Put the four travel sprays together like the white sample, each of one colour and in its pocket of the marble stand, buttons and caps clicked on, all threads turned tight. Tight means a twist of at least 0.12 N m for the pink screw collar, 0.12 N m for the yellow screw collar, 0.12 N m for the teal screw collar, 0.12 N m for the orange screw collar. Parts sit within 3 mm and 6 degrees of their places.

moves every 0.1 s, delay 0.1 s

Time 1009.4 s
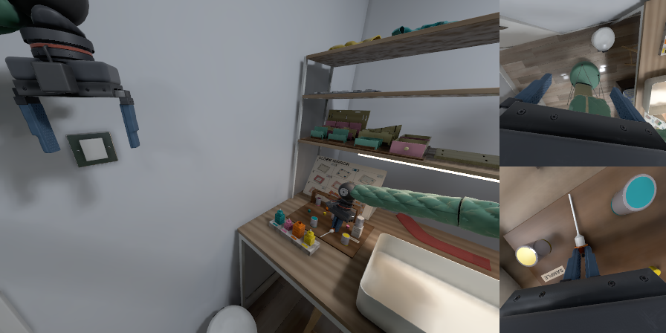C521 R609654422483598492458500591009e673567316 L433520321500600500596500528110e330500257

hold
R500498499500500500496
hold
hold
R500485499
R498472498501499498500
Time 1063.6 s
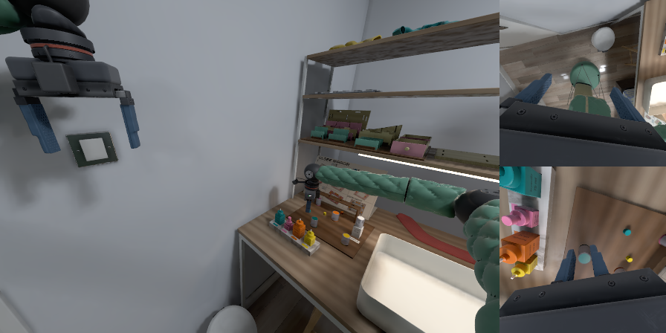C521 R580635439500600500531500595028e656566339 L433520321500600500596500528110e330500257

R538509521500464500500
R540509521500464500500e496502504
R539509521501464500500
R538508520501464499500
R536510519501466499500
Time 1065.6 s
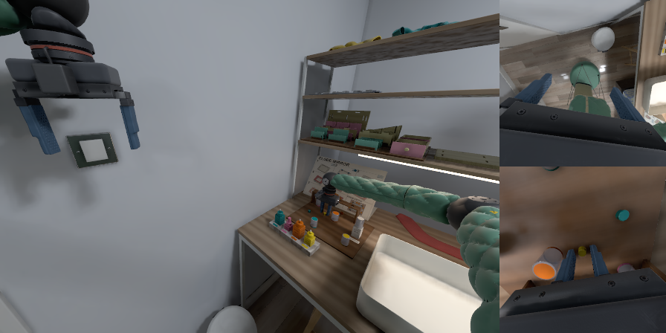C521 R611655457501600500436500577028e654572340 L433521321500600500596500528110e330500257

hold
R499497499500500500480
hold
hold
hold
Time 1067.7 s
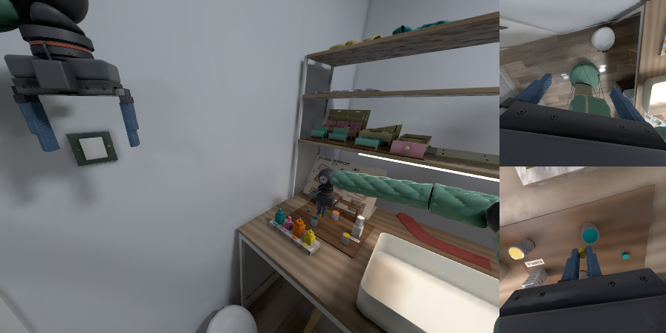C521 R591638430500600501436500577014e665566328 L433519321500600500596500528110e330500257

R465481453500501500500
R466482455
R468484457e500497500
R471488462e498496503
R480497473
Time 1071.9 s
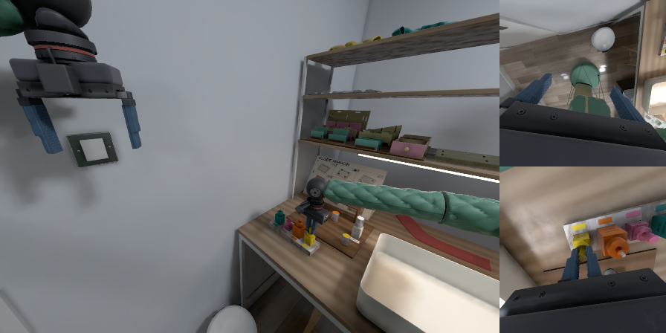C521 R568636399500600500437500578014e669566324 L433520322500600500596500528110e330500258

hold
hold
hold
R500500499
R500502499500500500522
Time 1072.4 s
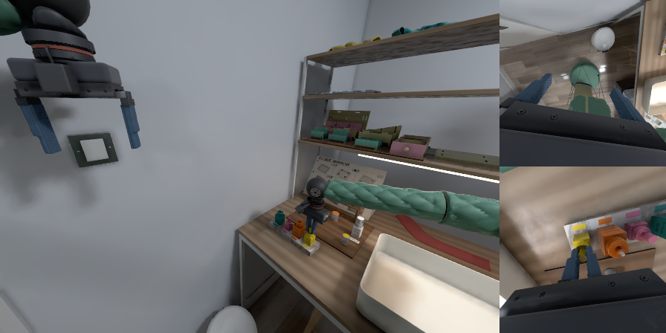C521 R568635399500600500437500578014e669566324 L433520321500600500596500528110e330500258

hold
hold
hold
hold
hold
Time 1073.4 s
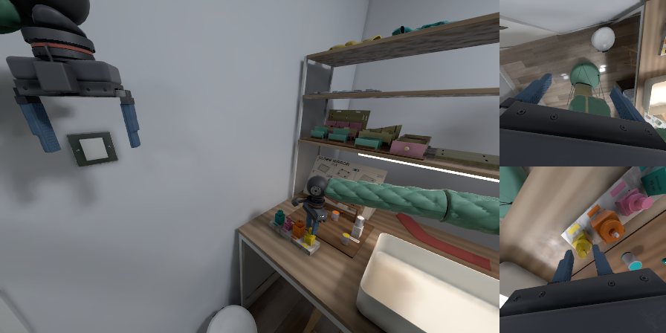C521 R568634399500600500489500599036e669565323 L433520321500600500596500528110e330500258

R499499499500552500500
R499498499500551500500
R499498499500548500500
R500498499500530500500
hold
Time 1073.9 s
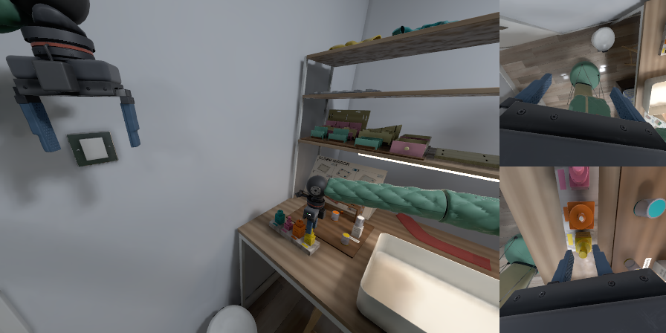C521 R568634399500600500571500571036e669566324 L433520321500600500596500528110e330500258

hold
hold
R499499499500500500471
hold
hold
hold
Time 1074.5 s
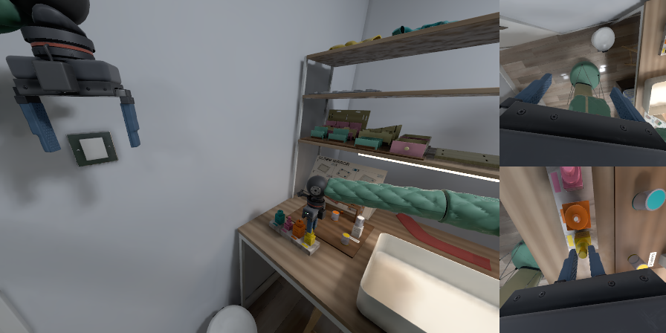C521 R568634399500600500573500568014e669566324 L433520321500600500596500528110e330500257

hold
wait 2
R499501499
R499503499
R500506498
hold
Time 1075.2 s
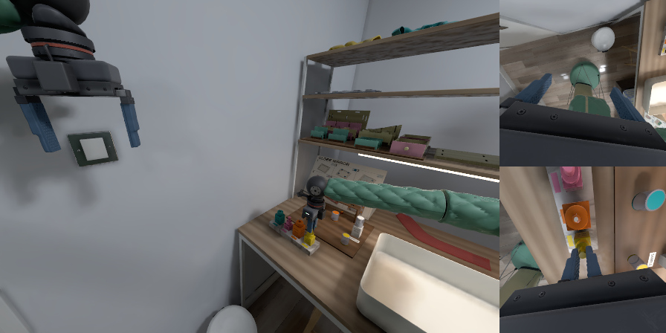C521 R568634399500600500573500568013e669566324 L433520321500600500596500528110e330500258

hold
R499502498
R499499498500500500522
R499498498
hold
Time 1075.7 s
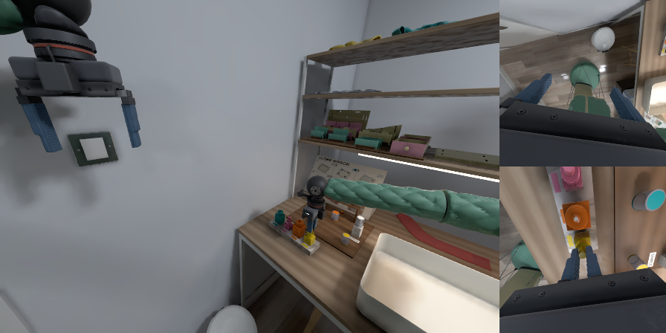C521 R568634399500600500573500568017e669566324 L433520322500600500596500528110e331500258

hold
hold
hold
hold
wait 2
R500504499500501500500
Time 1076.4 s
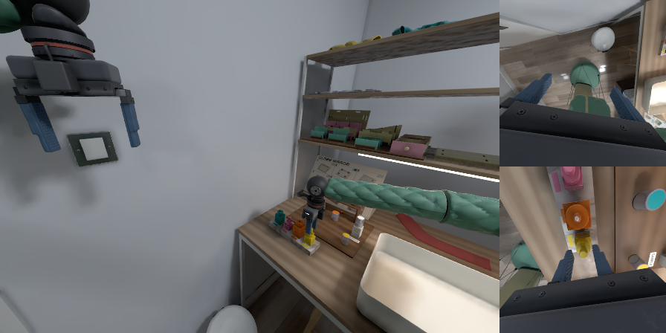C521 R568634399500600500573500568035e669566323 L433520321500600500596500528110e330500258

R500509499500502500500
R500511499500503500500
R500510499500503500500
R500507499500503500500
R500504499
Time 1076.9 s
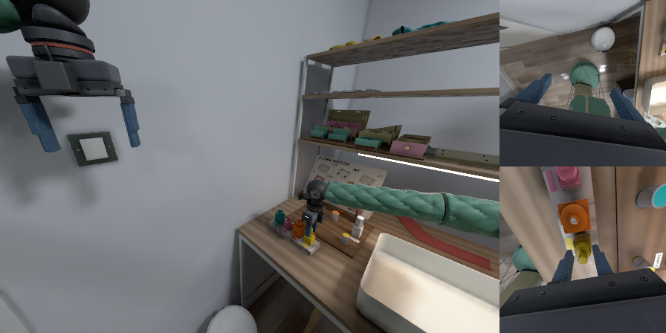C521 R568638399500600500576500565035e669567324 L433520321500600500596500528110e330500258

R500501499500501500500
hold
R499498499
hold
R499498499500500500484
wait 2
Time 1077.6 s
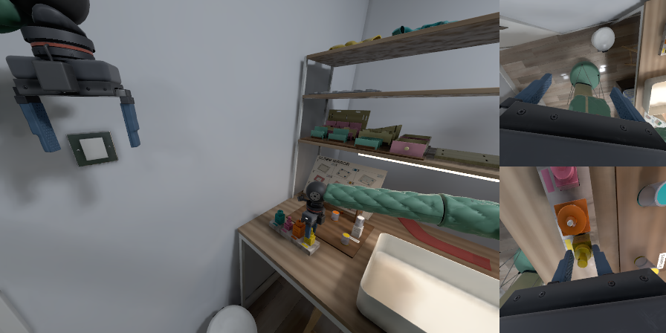C521 R568640399500600499577501564035e669568324 L433520321500600500596500528110e330500258

hold
R500499499501501500500
R500500499501507499500e497497505
R500501499500512499500
R500501498500509500500
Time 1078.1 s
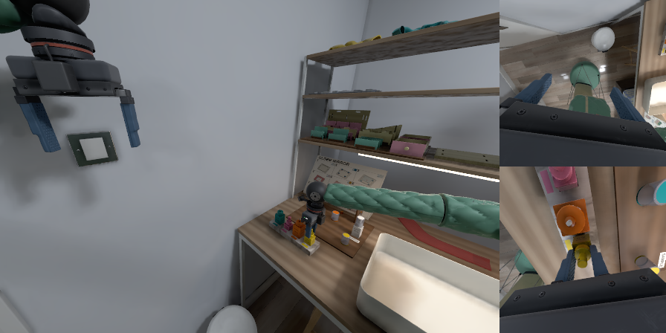C521 R568640399500600500579500561027e669567324 L433520321500600500596500528110e330500258

R500501498500505500500
hold
hold
R500501498499510500500
R500501498499517500500
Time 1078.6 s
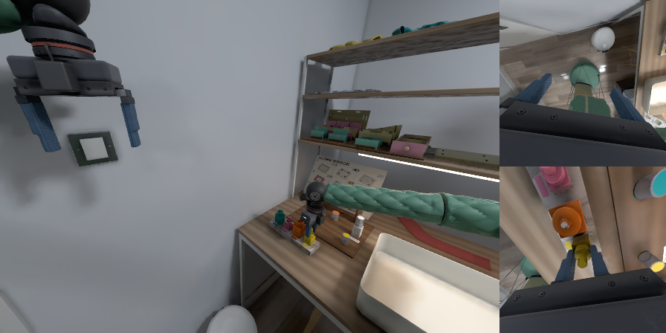C521 R568640399500600500583500555028e669567324 L433519322500600500596500528110e330500258

R499501498500514500500
hold
hold
R500500498500510500500
R500500498500517500500
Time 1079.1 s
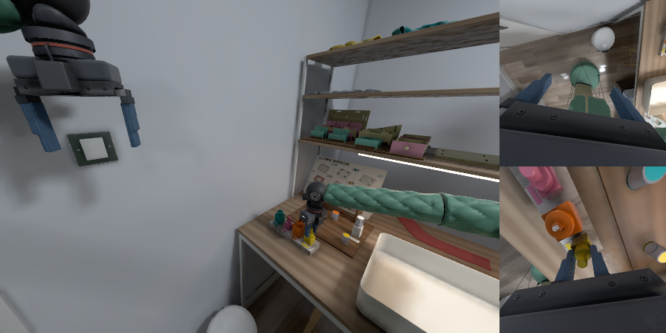C521 R568640399500600500591500542028e669567324 L433519322500600500596500528110e330500258

R499500499500513500500
R499500499
hold
hold
R499500499499513500500
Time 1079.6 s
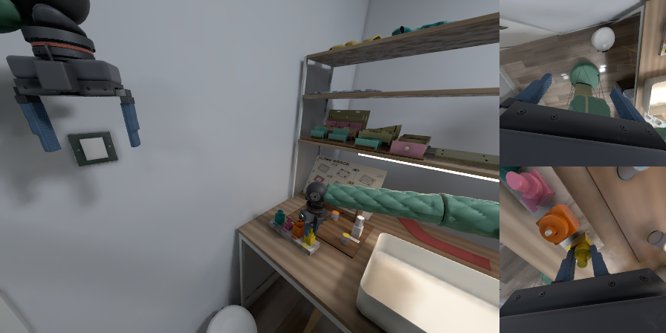C521 R568640399500600500596500527028e669567324 L433519322500600500596500528110e330500258

R499500499499523500500
R499500499500518500500
hold
hold
R499498498500501500510
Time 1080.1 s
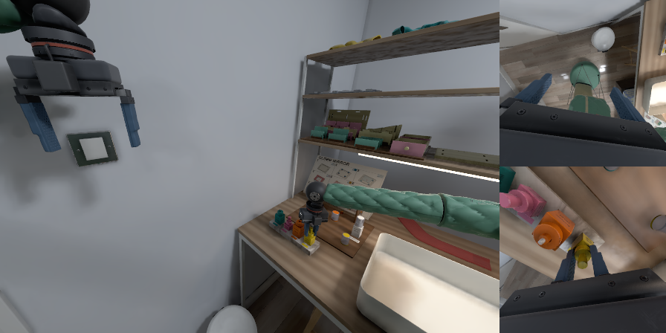C521 R568640399500600500600500507028e668567324 L433519321500600500596500528110e330500258

R499498498500500500509
R499498498500501500500
R500499498500503500500
hold
R500499499
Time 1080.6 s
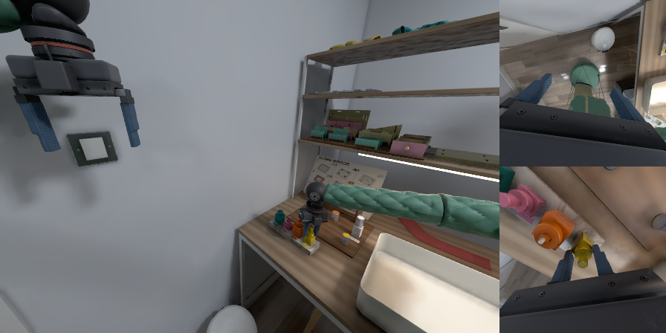C521 R568640399500600500600500505037e669568324 L433519321500600500596500528110e330500257

hold
R499499499
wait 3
R500485499
R500472501
R503465511500499500500e497489506
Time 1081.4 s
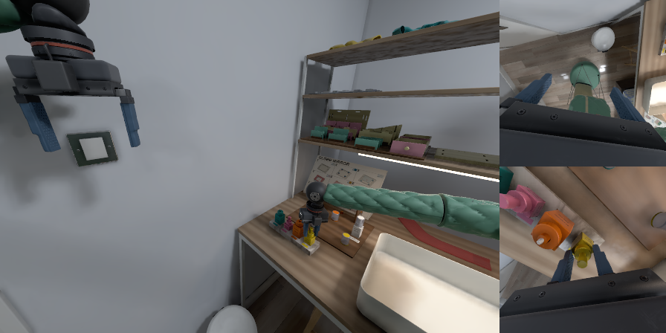C521 R568639399500600500600500505037e669567324 L433519321500600500596500528110e330500257

R508467523500498500491e493490510
R513482539500498500500
R517501551500497500500
R519512556500497500500
R520516556501497499500
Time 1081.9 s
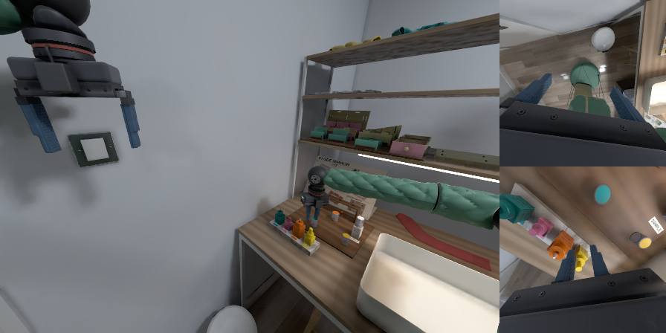C521 R574628415500600499600500508028e666565329 L433520322500600500596500528110e330500258

R520516556501497499500e477505527
R519515555501497500500e474505529
R519515555501496500500e472507529
R519517554501496499500e467509533
R517518550501497499500e466510532
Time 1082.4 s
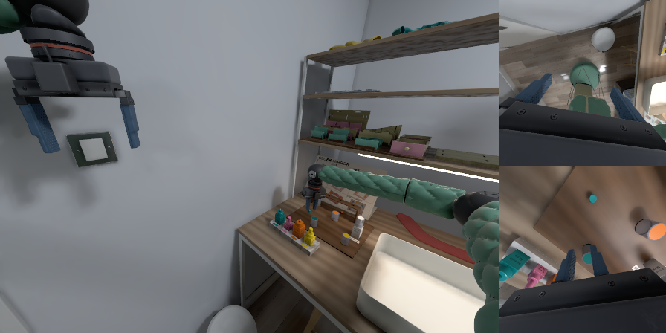C521 R584638445499600499599501514028e654568341 L433520321500600500596500528110e330500257

R514518543e468511528
R509518526501499500500
R503517509
R501511499
R499503498
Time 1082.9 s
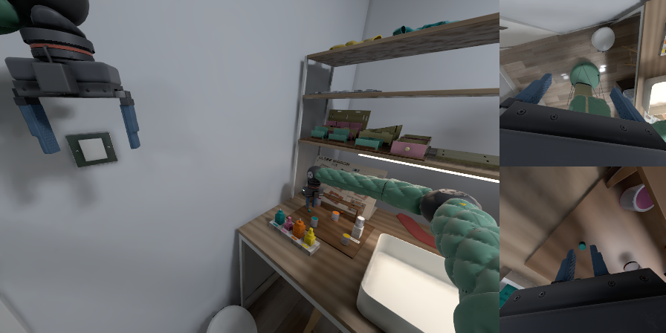C521 R591649463499600499599501517028e644572349 L433520321500600500596500528110e330500256

hold
hold
hold
hold
R499504499
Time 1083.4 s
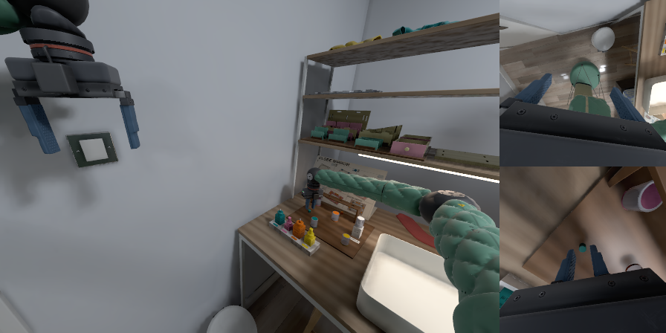C521 R591650463500600499599500517028e644573350 L433520321500600500596500528110e330500257

R498509499501499499500
R498511499
R499508499500500500500
R500504499
hold
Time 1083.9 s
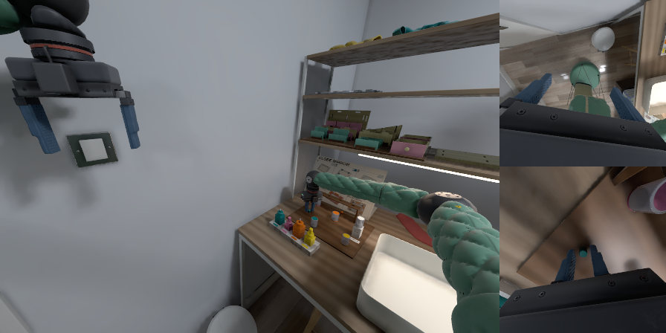C521 R590655463500600500598500518028e643574350 L433520321500600500596500528110e330500257

hold
R499498498501500500480
hold
R500498499500500500500
hold
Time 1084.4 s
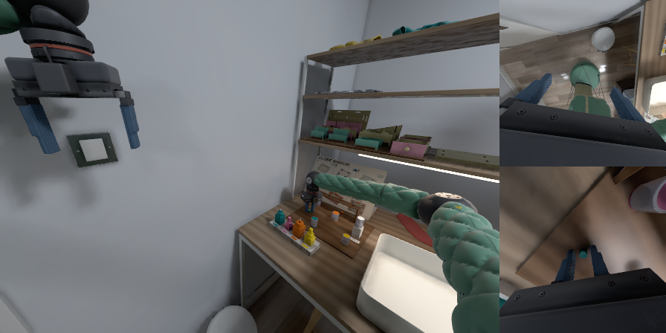C521 R590655463500600500598500518024e643575350 L433520321500600500596500528110e330500257

R499498499
hold
hold
hold
R497487497
R492477494
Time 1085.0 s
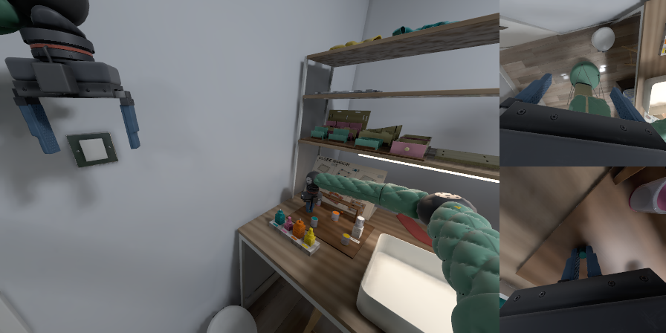C521 R590655463500600500598500518014e643575350 L433520321500600500596500528110e330500257

R478472487e497492503
R464471479e496490504
R457472474e494492506
R454473472500501500500e494493505
R454475472e491496508
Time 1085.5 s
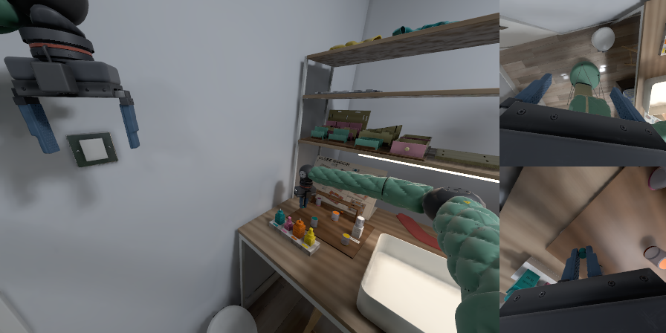C521 R575641454500600500598499517014e645569349 L433520321500600500596500528110e330500257

R453474472e489494510
R454476472e487496511 Le501504505
R454474473499501500500e484495513
R455477473e484493513
R459483474
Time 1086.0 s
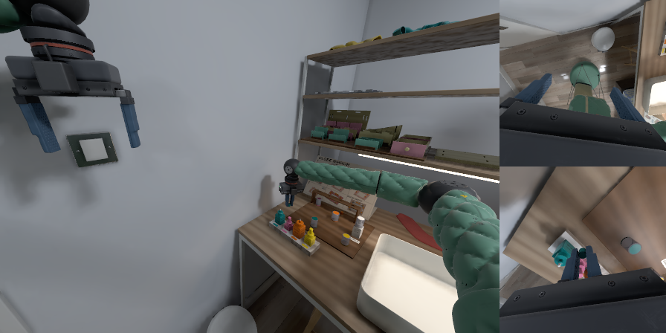C521 R550629440501600500599499516014e642565352 L433520321500600500596500528110e331500257

R472492483
R485503491
R495507496
hold
hold
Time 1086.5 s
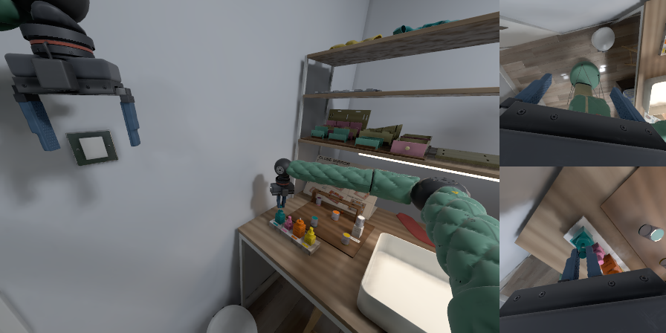C521 R540627434501600500599500516014e639564354 L434519321500600500596500528110e331499257

hold
hold
hold
hold
hold
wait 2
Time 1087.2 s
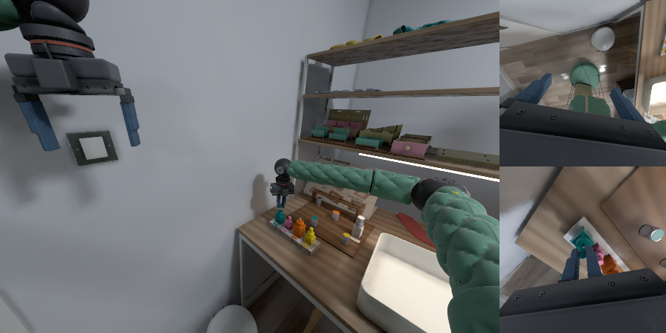C521 R540627434500600500599500516014e639564354 L433519321500600500596500528110e331499257

hold
R499500499
R500502499501500500500
R500504499
R500504499
R499502499
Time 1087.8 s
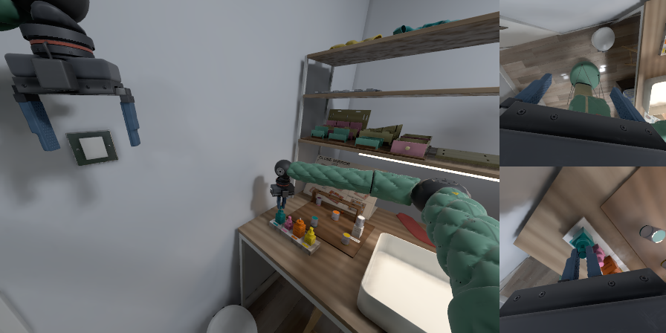C521 R540629434500600500599500516014e639565354 L433519321500600500596500528110e331499257

hold
hold
R499506499
R499511498
R499514498
R499515499
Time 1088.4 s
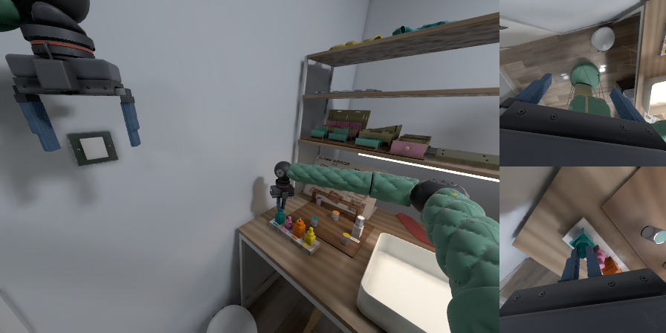C521 R540630434500600501599499516014e639565355 L433519321500600500596500528110e331499258

hold
hold
R500512498
R500512498
R500510498
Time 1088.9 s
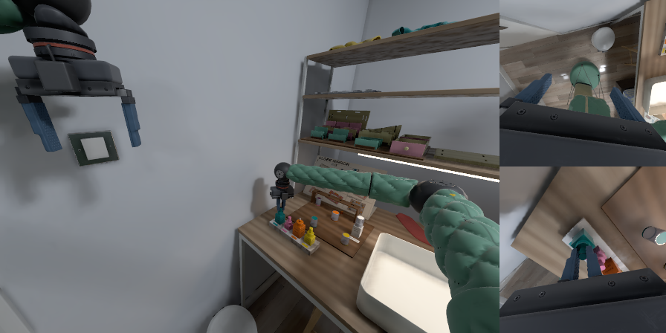C521 R540632435500600501599499516014e639566356 L433519322500600500596500528110e331500258

R499506498
R499501498
R499497498
R499494498
R500493498
hold
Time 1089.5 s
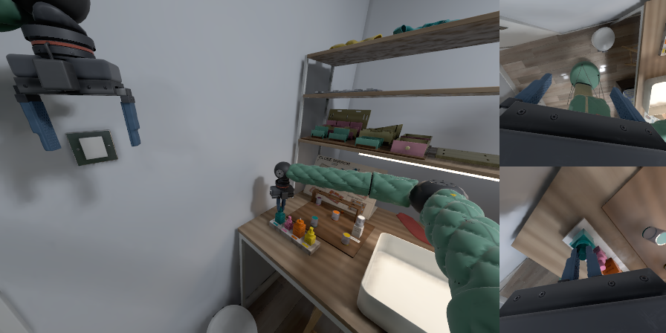C521 R540631434500600500599500516014e639566354 L433519321500600500596500528110e331499257

hold
hold
R499499499
hold
R499499499
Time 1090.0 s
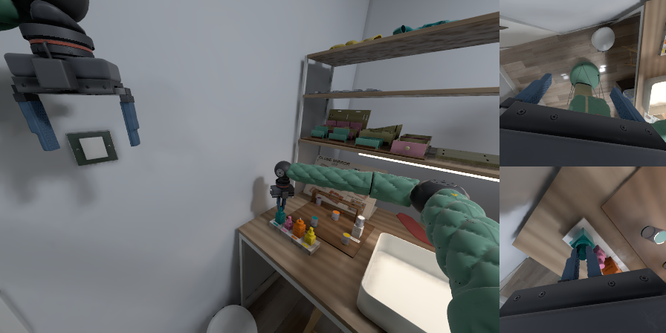C521 R540630434500600500599500516014e639566354 L433519321500600500596500528110e331499257

hold
hold
R499501499e493500505
R499502499500500500524
hold
R500500498
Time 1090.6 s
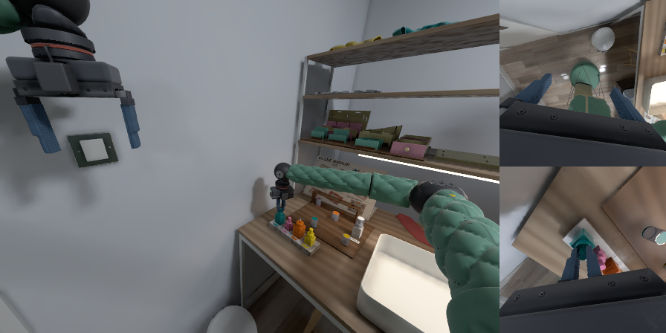C521 R540633434500600500599500516015e639567355 L433520321500600500596500528110e331500257

hold
hold
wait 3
R500497499
hold
hold
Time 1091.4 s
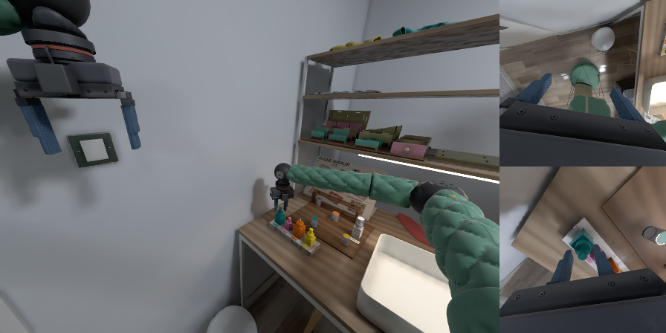C521 R540633434500600500599500516038e639567354 L433520321500600500596500528110e331500257

hold
R499505499500502500500
R499511499500504500500
R500512499500504500500
R500508499500504500500
hold
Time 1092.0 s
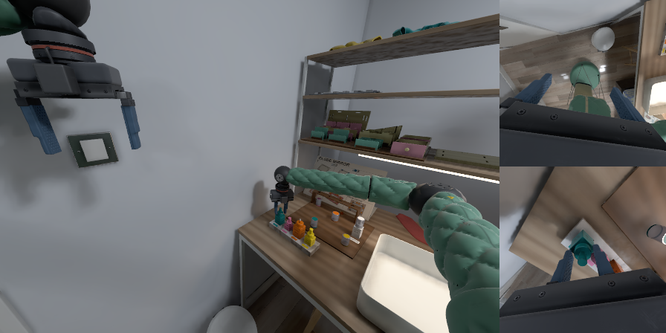C521 R540637434500600500599500511038e639568355 L433521321500600500596500528110e331500257

R499500498
hold
hold
R499498499500500500483
hold
hold
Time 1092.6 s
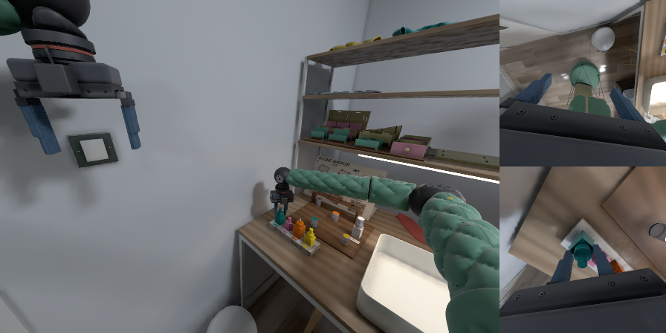C521 R540638434500600500600500509038e638569355 L433520321500600500596500528110e331500257

hold
R500498499500501500500
R500499499500507500500
R499500499500511500500
R499500499501509500500
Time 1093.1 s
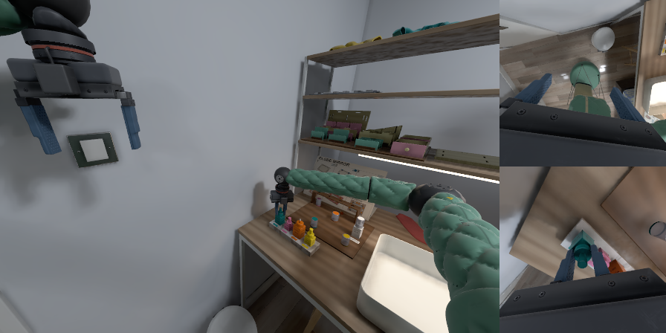C521 R540638434500600500600500505030e638569355 L433521321500600500596500528110e331500257

hold
hold
R499500499500509500500
R499500499500516500500e495499504
R499500499500513500500
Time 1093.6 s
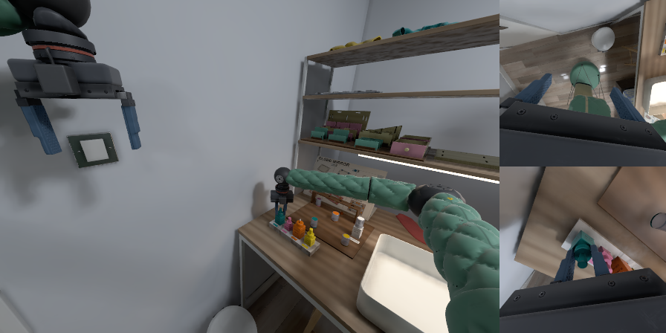C521 R540638434500600500600500494030e638570355 L433521321500600500596500528110e331500257

hold
hold
hold
R499500498500510500500
R499500498500517500500
